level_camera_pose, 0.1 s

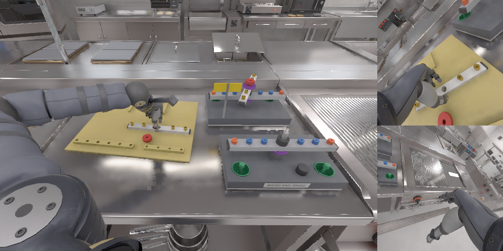R 516 149 3, 0 100 0, 66 0 75, 96, tips 15 -12 123, 21 106 124, 4 106 125, -13 107 122, -28 104 102. L -121 462 569, 0 100 0, -14 0 -99, 23, tips 15 -21 125, 15 -73 125, 6 -44 75, -10 -40 66, -21 -39 60. Base. Head 41 39. Camera 500, 0 64 77, 100 0 0
R629537251500600500566500575096t500500500i500500500m500500500r500500500l500500500 L470615392500600500486500401023t500500500i500500500m500500500r500500500l500500500 B500500500 E500500

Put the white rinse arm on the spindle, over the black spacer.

L470619392500600500486500401016t500495500i500505500
